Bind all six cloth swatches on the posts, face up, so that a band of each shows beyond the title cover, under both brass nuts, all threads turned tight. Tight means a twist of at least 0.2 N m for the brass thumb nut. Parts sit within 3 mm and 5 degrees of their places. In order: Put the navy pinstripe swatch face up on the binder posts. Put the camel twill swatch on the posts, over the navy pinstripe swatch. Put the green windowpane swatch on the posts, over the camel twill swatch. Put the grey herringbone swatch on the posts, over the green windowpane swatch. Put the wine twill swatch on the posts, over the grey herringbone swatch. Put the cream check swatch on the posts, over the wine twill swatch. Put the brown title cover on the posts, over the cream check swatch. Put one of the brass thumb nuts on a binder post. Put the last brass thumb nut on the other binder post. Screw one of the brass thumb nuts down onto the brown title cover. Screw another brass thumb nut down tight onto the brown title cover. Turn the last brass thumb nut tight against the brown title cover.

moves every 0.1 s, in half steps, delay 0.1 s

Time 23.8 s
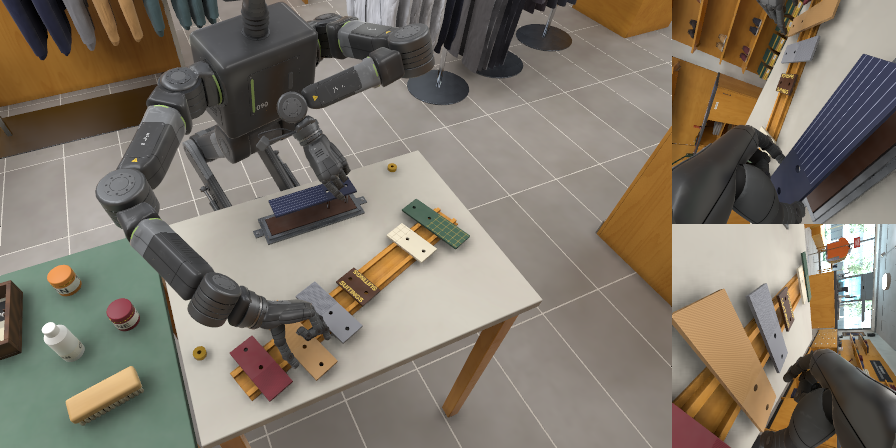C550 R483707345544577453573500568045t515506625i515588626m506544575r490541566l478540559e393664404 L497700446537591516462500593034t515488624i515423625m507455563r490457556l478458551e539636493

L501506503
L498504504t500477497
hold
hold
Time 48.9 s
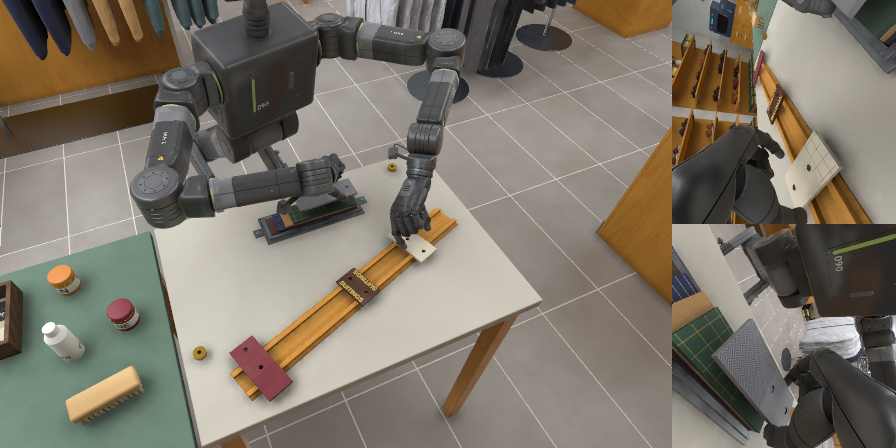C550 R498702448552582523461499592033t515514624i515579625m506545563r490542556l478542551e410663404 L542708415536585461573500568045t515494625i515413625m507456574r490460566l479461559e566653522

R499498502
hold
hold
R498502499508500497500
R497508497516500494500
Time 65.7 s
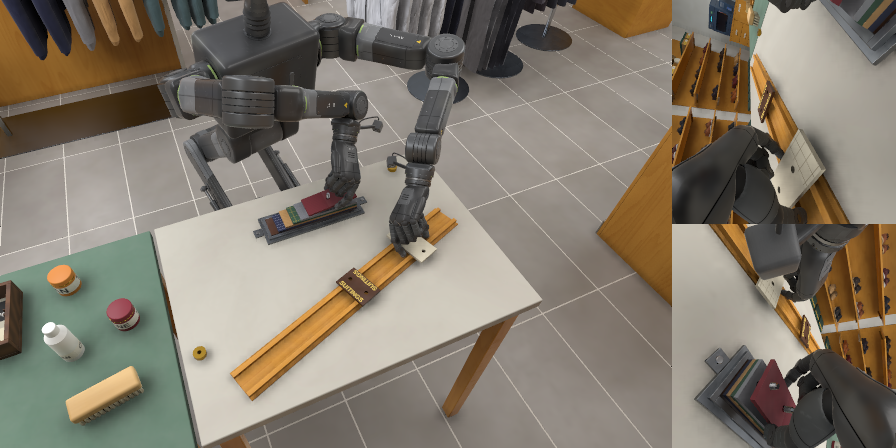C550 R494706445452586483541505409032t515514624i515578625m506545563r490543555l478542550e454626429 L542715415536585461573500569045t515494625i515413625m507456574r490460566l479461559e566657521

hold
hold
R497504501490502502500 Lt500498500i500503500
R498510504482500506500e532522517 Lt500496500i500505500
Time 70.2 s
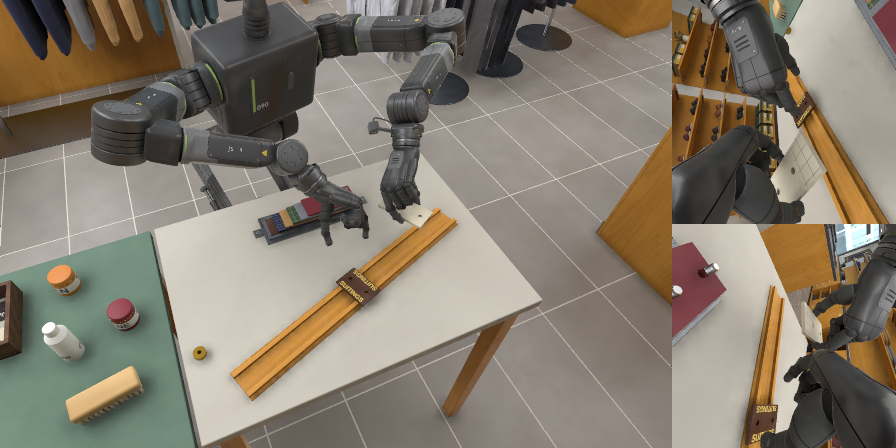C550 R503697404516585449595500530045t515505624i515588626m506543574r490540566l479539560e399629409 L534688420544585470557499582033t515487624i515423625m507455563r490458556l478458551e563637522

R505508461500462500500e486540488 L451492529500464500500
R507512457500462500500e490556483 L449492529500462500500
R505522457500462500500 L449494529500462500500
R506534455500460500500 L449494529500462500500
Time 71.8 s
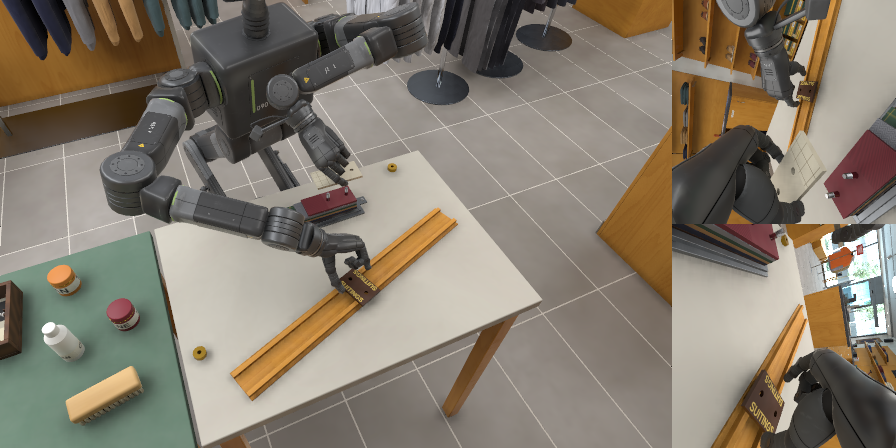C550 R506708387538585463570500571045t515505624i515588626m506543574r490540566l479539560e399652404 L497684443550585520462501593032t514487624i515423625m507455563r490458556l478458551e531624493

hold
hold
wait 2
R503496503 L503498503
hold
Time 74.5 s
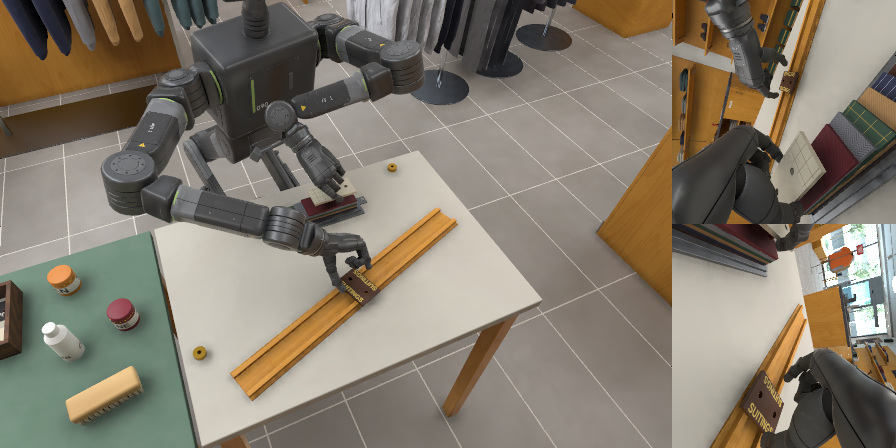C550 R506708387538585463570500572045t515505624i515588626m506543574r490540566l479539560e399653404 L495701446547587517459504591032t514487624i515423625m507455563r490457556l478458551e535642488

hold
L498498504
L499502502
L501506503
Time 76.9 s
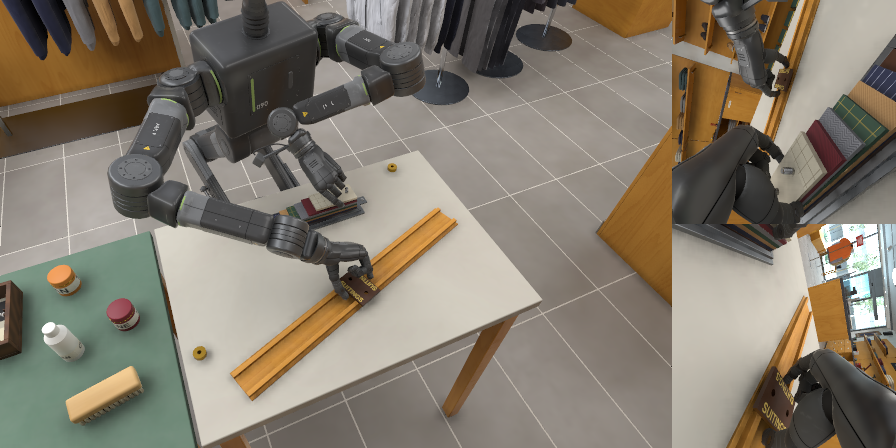C550 R507714386536585462573500568039t515510624i515585626m506543574r490540566l479539560e401655403 L496707446547587517459504591032t513487624i515423625m507455563r490457556l478458551e535645487

Rt500504500i500496500 L501500503500500500500
Ri500496500 L501500503
Rt500504500i500495500
hold
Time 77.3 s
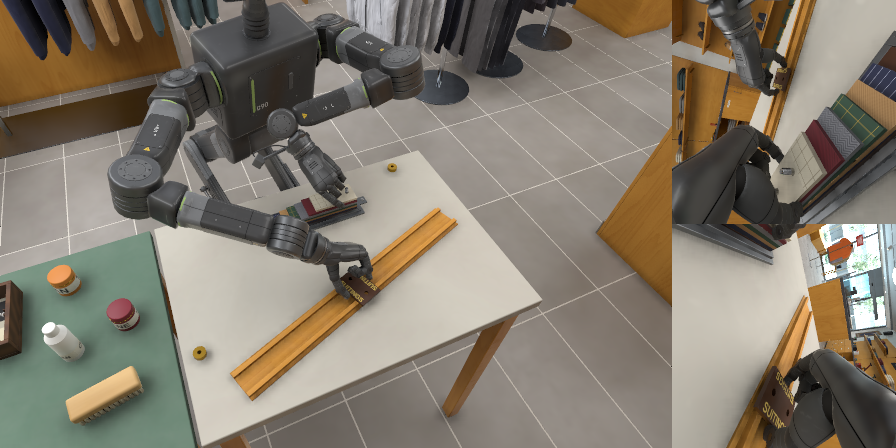C550 R507715386536585462573500568034t515513624i515581626m506543574r490540566l479539560e401655403 L496707446547587517459504591032t513487624i515423625m507455563r490457556l478458551e535645487

Rt501512499i501488499m500500497r500500498l500500498
Rt501520497i502481497r500500497
Rt502522496i503479496m500500497l501500497
Rt502523496i503477495m500500497r500500497 Lt502489499i502511499
Rm500500497r500500497l501501498 Lt500501500i500501500e502510501
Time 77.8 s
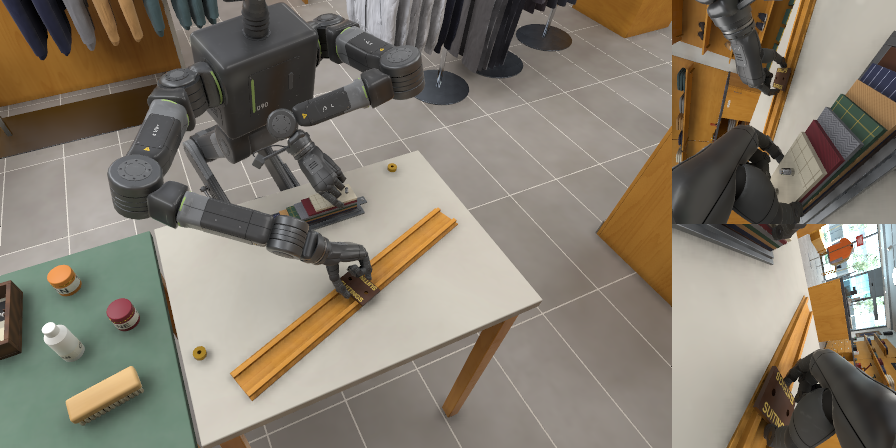C550 R507715386536585462573500568032t515514624i515579626m506543571r490540563l479539557e401655403 L496707446547587517459504591033t513487624i515423625m507455563r490457556l478458551e535645487

R499496502t501523496m500500497l500500498 L501498503i500499500
R501490503m500500497r500500497l500500498 L501494503t500501500i500499500
R500478504 L501484503t500501500i500498500
R500460504m500500497r500501497l500501498e497478501 L499468502t500502500i500498500
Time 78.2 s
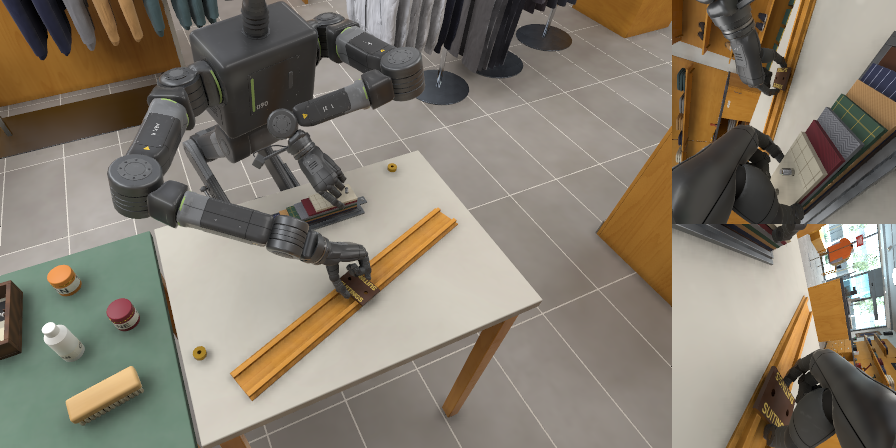C550 R507714386536585462573500568032t515514624i516579625m506544567r490540560l479540555e401654404 L496707446547587517459504591037t513490624i515421625m507455563r490457556l478458551e535646487

R498436504e497468503 L505448509499502502500t501507500i500491500m500501504r500501502l500501503e510466513
R500412506500498500500t502523496i501478496m500500497r500501498l500501498e494460504 L516432518498504504500t502506500i500492500m500502507r500502506e522440531
R498400516500492500500e491462505 L539434536499510508500t502503500m500502507r500501505l501502506e554444557
R494408536499480502500e491472505 L564454559500514515500i500499500m500500506r500501503l500501504e593474588
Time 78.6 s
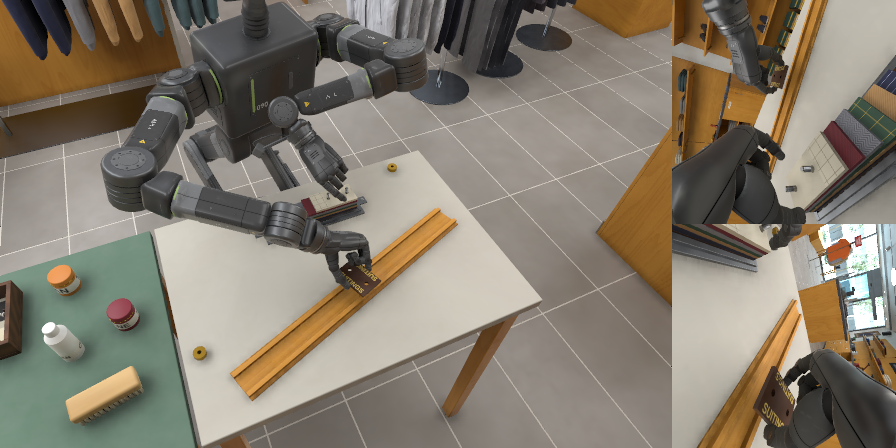C550 R507700386537585462572500569032t515514624i515579625m506544564r490541558l479541552e399646404 L498696448546588515461504592046t514495624i515413625m507457568r490459560l478459553e540637493

R489430552499472502500m500502499r499501499l500501499e490486502 L583474576500518522500m500499505r500500502l500500503e618500623
R487454562500466500500e490496502 L592480581497520523500t500499500r500500502l500500502e618510649
R486476566500464500500e491504501 L591482583498522521500r500500502e603520668
R484486565500462500500i503478496r500501499e496508498 L589480582498522521500r500500502e584530689
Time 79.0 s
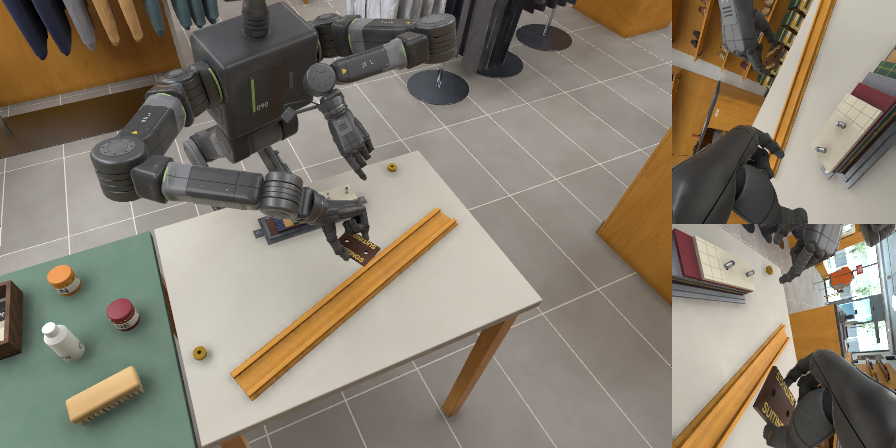C550 R505688397543585470557500582033t515514624i514579625m506545563r490542557l478542551e397644405 L514691462534593509473501596045t515495624i515412625m507456574r490459563l478460558e563638522

R483494567500462500500e501510498 L590482581500520522500r500500502l501500501e566540705
R486496566500464500500e503508499 L591482579500520522500r500500502e537546708
R486494566500464500500 L590482581500520522500e508550705
R486494566502464501500 L590482581498520521500r500501501l500501501e482546694
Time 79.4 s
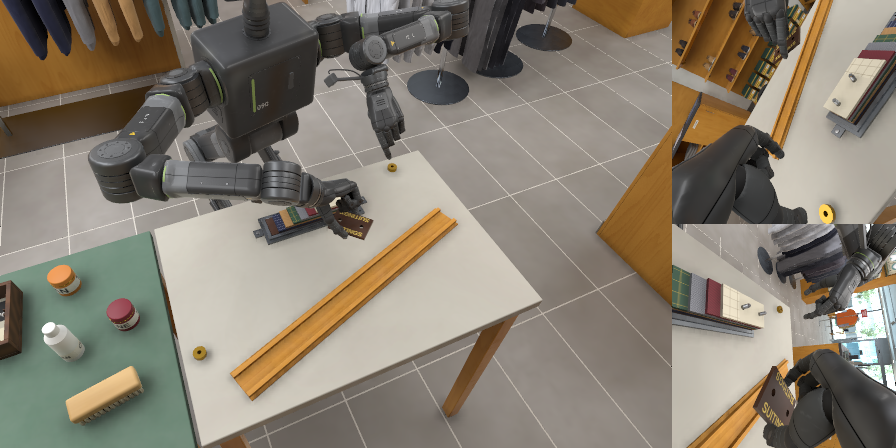C550 R502686411550585482534500594033t515514624i515579625m506545563r490542556l478542551e397646405 L531688478521598504489498599045t515494624i515412625m507456574r490459565l479460559e572647564

R486494566502462501500 L589488578498518521500
R484496565501462503500 L584498574499518519500
R485494563500464500500 L578514567499516517500
R485494561500464500500 L569530559499514513500
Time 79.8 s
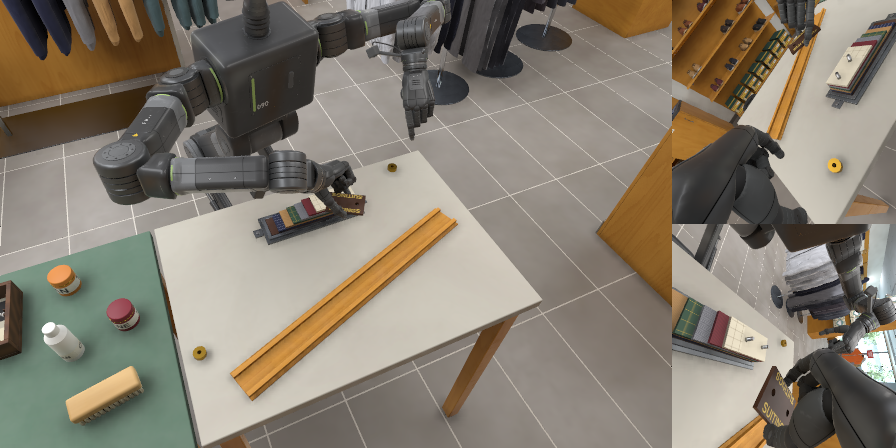C550 R500685425552585496508500600033t515514624i515579625m506545563r490542556l478542551e400647404 L549686493507600500502499600045t515494624i515412625m507456574r490460566l479461560e564655594

R487492564500464500500e520496500 L554538548501510509500
R485494563500464500500e526494500 L536534534500508504500
R485494563500464500500e528496501 L518522518499504502500
R484494565502462501500e532500500 L506510507
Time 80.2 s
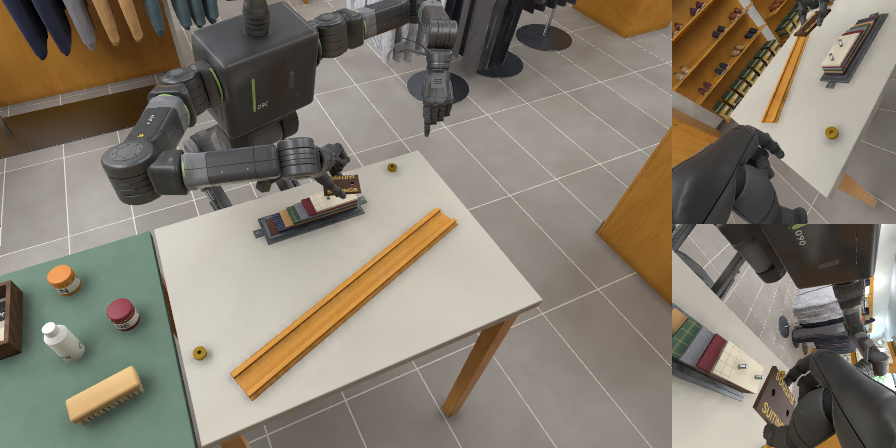C550 R497685438552585509482501598033t515514624i515579625m506545563r490542556l478542551e404647404 L559694502500600500509500600045t515494624i515412625m507456574r490460566l479461560e558657603

R487492557502468501500 L499500502
R488496545500474500500
R493496527500484500500
R495498513500492500500
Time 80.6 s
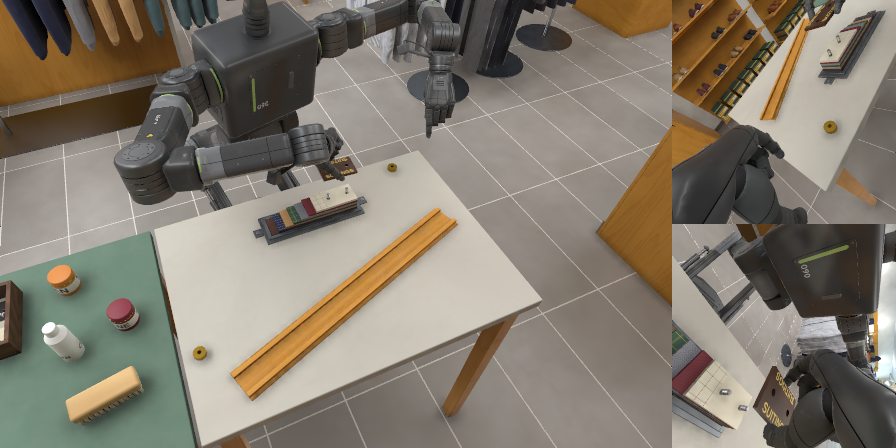C550 R495684449549585520462500593033t515514624i515579625m506545563r490542556l478542551e409647404 L559695503500600500509500600045t515494624i515412625m507456574r490460566l479461560e558657603

hold
hold
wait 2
Rt500523496r500501500
R496498498 L496498500
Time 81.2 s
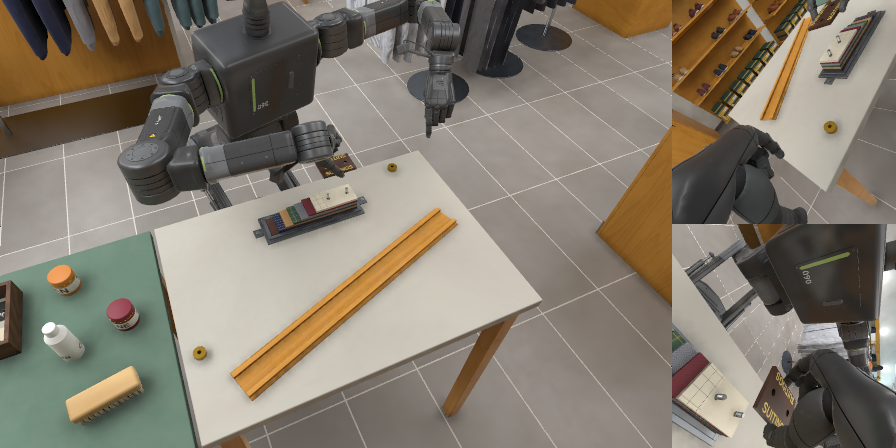C550 R495684450548585521460500592033t515514624i515579625m506545563r490542556l478542551e410647404 L559695503500600500509500600045t515494624i515412625m507456574r490460566l479461560e558657603

L494498500
hold
hold
L498496499
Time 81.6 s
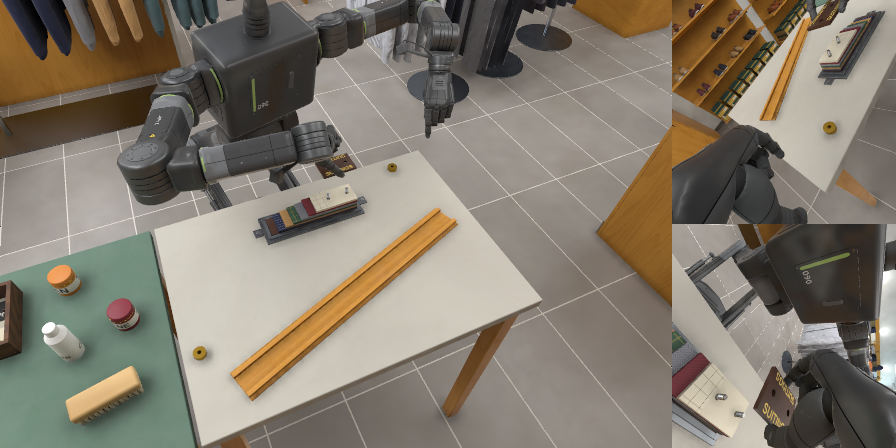C550 R495684450548585521460500592033t514514624i515579625m506545563r490543556l478542551e410647404 L559694502500600500509500600045t515494624i515412625m507456574r490460566l479461560e558657603

hold
Li501499500m499500501
Lt500504501i502494501m499499512
Lt500510501i505491501m498491532
Lt500515499i506486499m499462546
Rt502523496 Lt500513498i506490499m501441537
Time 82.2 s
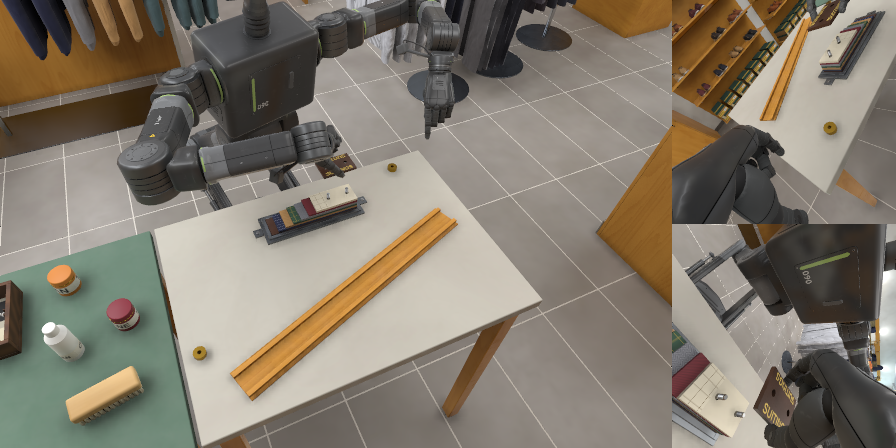C550 R495684450548585521460500592033t514514624i515579625m506545563r490543556l478542551e410647404 L559694502500600500509500600058t515502625i518405626m505453597r490460566l479461560e558657603

Li504492498m502455519
Lm502474502
Lm500488500
hold
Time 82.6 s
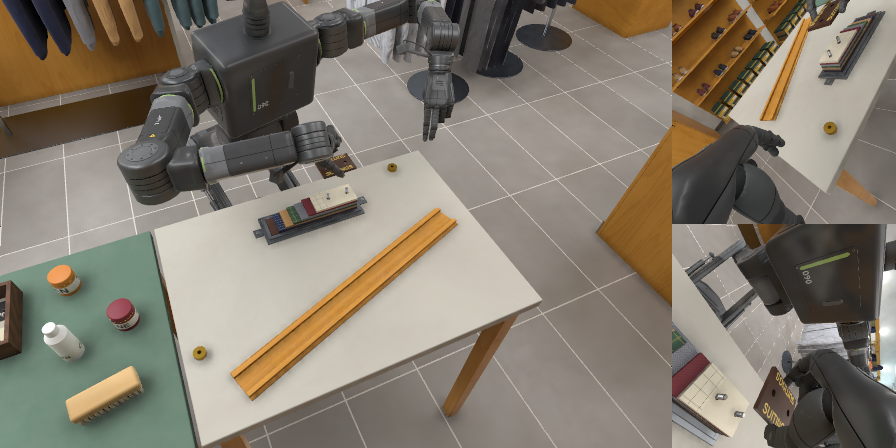C550 R495684450548585521460500592033t514514624i515579625m506545563r490543556l478542551e410647404 L559694502500600500509500600096t515512623i523395624m506401626r490460566l479461560e558657603

R497512497 Lt500495501i501509501m500508500
R499538491500502500500 Lt500490501i500515501
R502558486e497526497 Lt500486501i500514501m500511500
R502566484503502499500e497530497 Lt500487500i500512500m500509500
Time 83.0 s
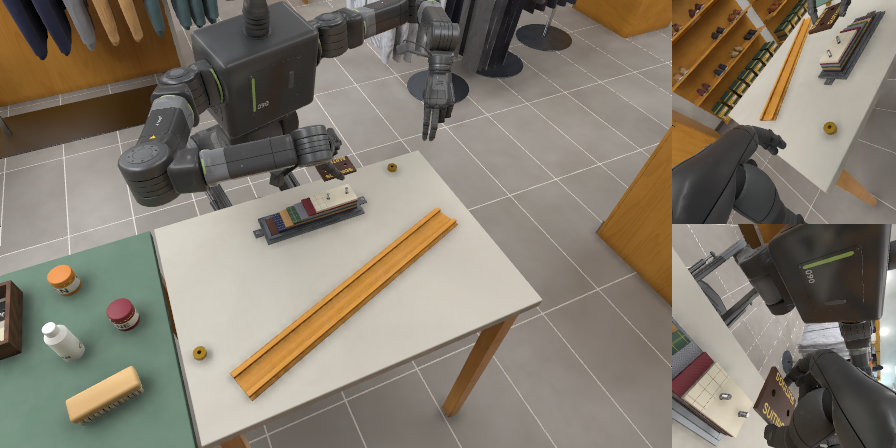C550 R495689449548585521461500592033t514514624i515579625m506545563r490543556l478542551e409650404 L559694502500600500509500600084t515504624i524406625m506404625r490460566l479461560e558657603

R501556487501502498500e494526498 Lt500488500i500512500m500512500
R498540495e498520499 Lt500488500i500511500m500512500
R497520501e500510500 Lt500487500i500510500m500512500
R497512501500500500500t503523496e498506499 Li500505500m500505500
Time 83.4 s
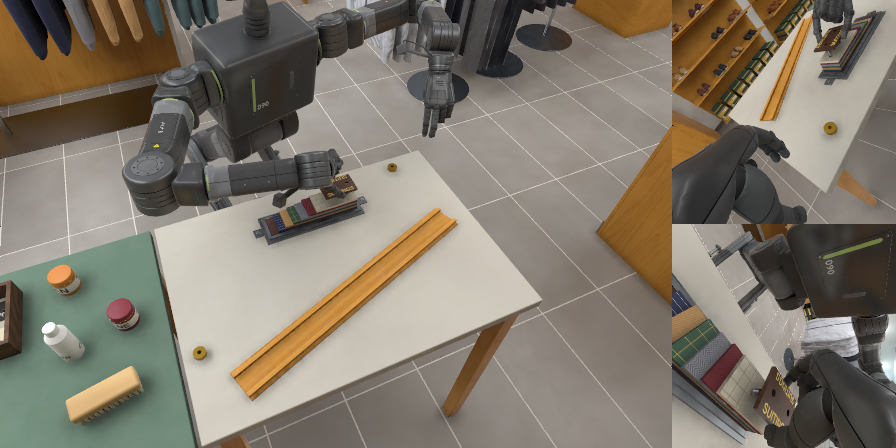C550 R496699446549585521462500592033t514514624i515579625m506545563r490543556l478542551e409655404 L559694502500600500509500600055t515489624i523420625m506418625r490460566l479461560e558657603

R497508501 Lt500497500i500503500m500505500
R499506502 Lt500498500m500504500
R501506503 Lt500497499i500504499m500504499
R499506502 Lt500499500i500501500m500502500
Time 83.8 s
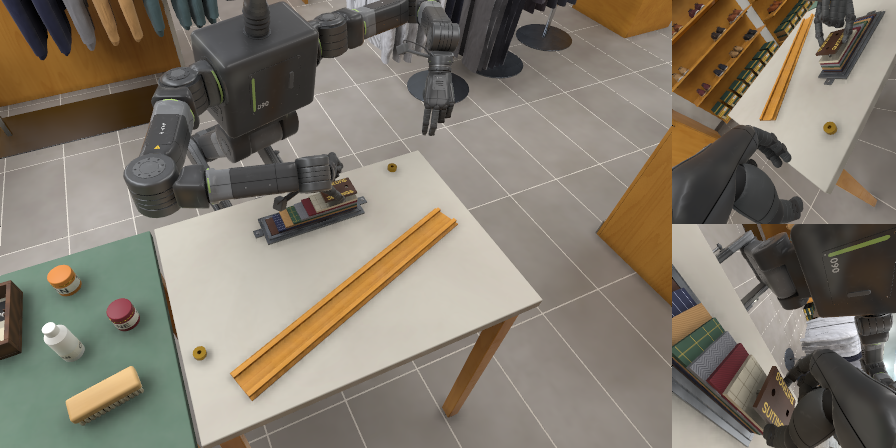C550 R496701447549585521462499592033t515514624i515579625m506545563r490543556l478542551e410655404 L559694502500600500509500600043t515483624i523425625m506424625r490460566l479461560e558657603

R497504501 Lt500496500i500502500m500503500
Lt500501500i500499500m500499500
R497500501 Li500499500m500499500
hold
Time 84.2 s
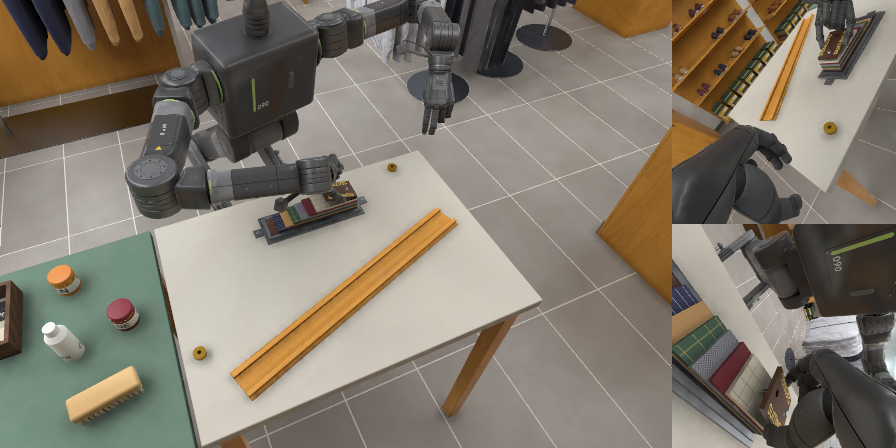C550 R496702447549585521462500592033t515514624i515579625m506545563r490543556l478542551e410656404 L559694502500600500509500600039t515480624i523426625m506426625r490460566l479461560e558657603

hold
R498490499
R497482501
R497484501
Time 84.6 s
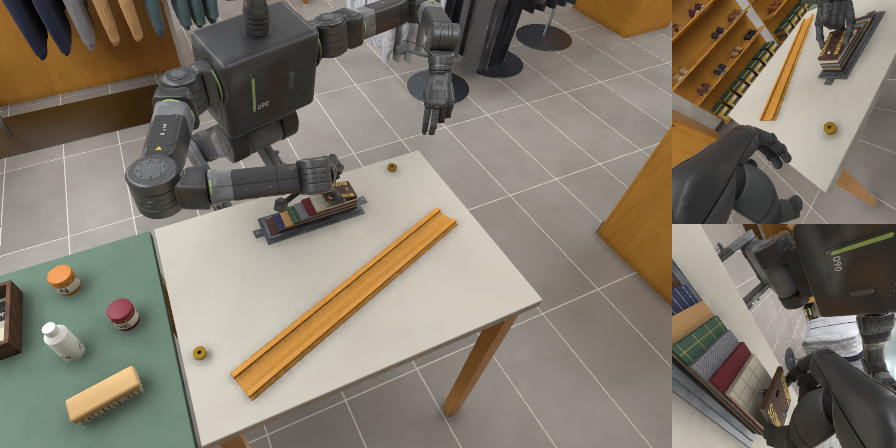C550 R496701447549585521462499592033t516514624i515579625m506545563r490543556l478542551e410655404 L559694502500600500509500600041t515482624i524425625m506425625r490460566l479461560e558657603

R497494501
R499502502
R499506502
R499506502
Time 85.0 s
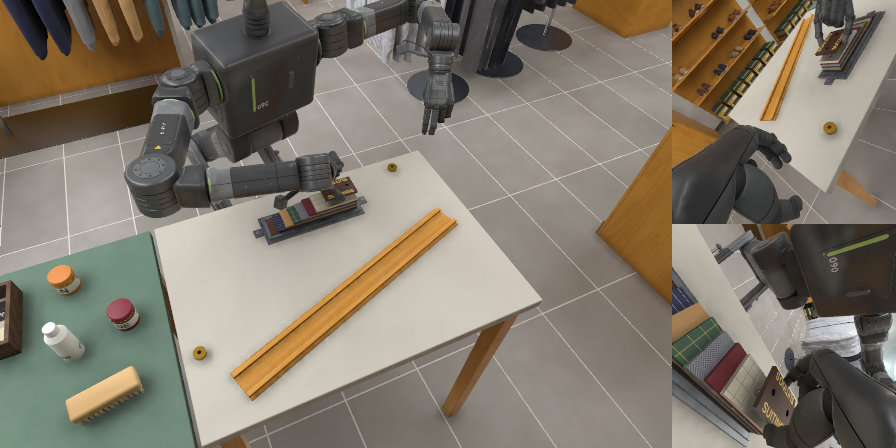C550 R496701447549585521462499592033t516514624i515579625m506545563r490543556l478542551e410656404 L559694502500600500509500600041t515482624i524425625m506425625r490460566l479461560e558657603

R499506502
R499510502
R499512502
hold
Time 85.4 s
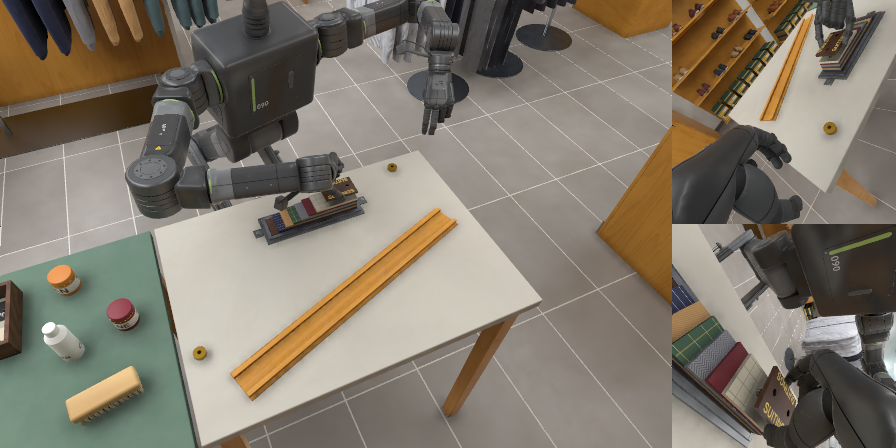C550 R496701447549585521462500593033t515514624i514579625m506545563r490543556l478542551e410656404 L559694502500600500509500600041t515482624i524425625m506425625r490460566l479461560e558657603

hold
hold
R499498502
R500490500
R497490497
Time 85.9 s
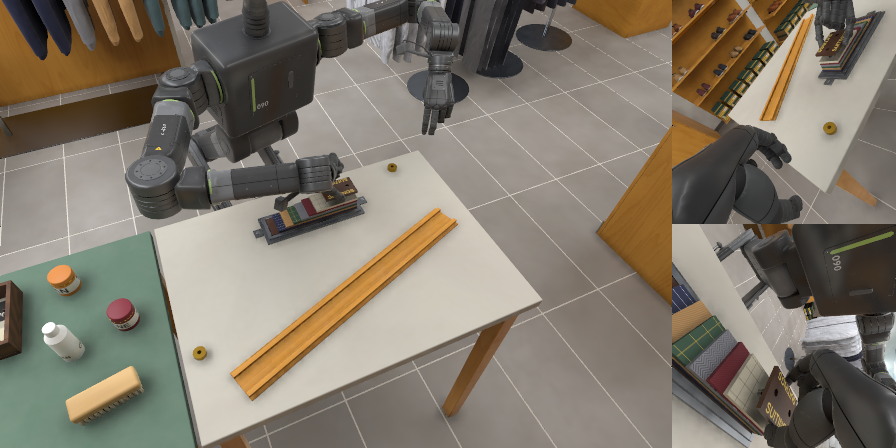C550 R496701447549585521462500593033t515514624i515579625m506545563r490543556l478542551e410656404 L559694502500600500509500600041t515482624i524425625m506425625r490460566l479461560e558657603

R492492492
R490498494e494492500
R492502499
R497506501
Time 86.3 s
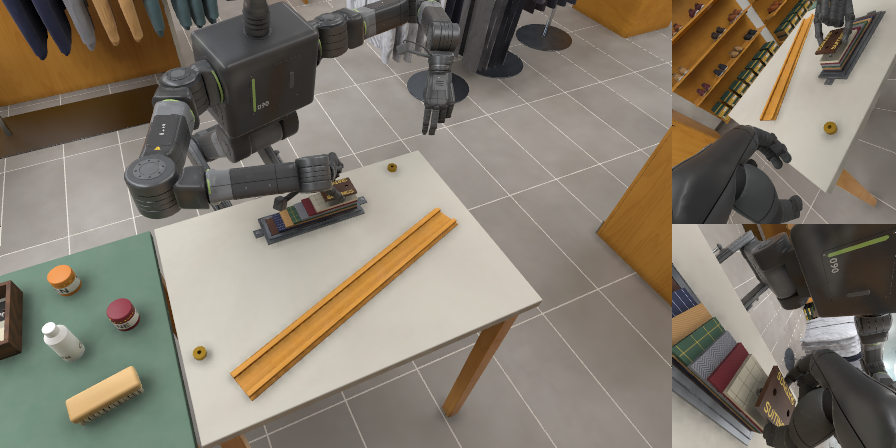C550 R495701446549585521462499592033t516514624i515579625m506545563r490543556l478542551e409655403 L559694502500600500509500600041t515482624i524425625m506425625r490460566l479461560e558658603

R501506503
R501508503
R499510502
hold
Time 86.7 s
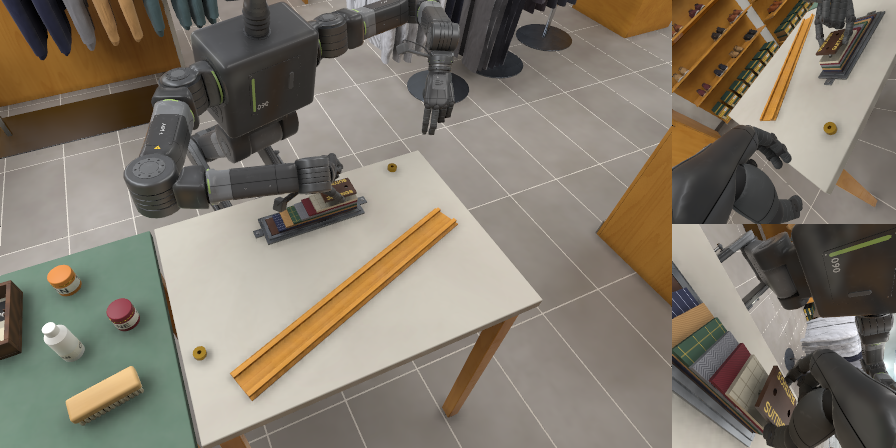C550 R496702447549585521462500592033t515514624i515579625m506545563r490543556l478542551e409656403 L559694502500600500509500600041t515482624i524425625m506425625r490460566l479461560e558658603

hold
hold
R498496499
R497480501
R498460504
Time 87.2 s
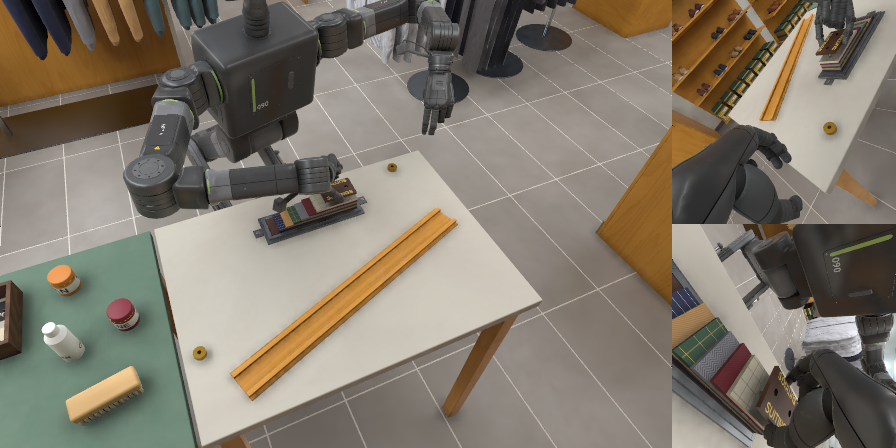C550 R495701446549585521462499592033t515514624i515579625m506545563r490543556l478542551e409655403 L559695502500600500509500600041t515482624i524425625m506425625r490460566l479461560e558658603

R495444507t500524496
R494436510e497466503
R493438512e497466503
R494448510e497472503
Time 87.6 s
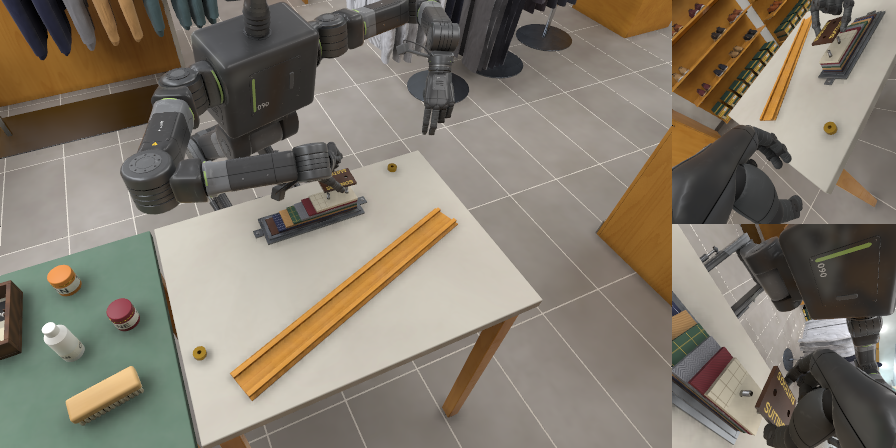C550 R495690448549585520462500593033t514514624i515579625m506545563r490543556l478542551e409649404 L559694502500600500509500600041t515482624i523425625m506425625r490460566l479461560e558657603

R494464508
R496480505
hold
hold
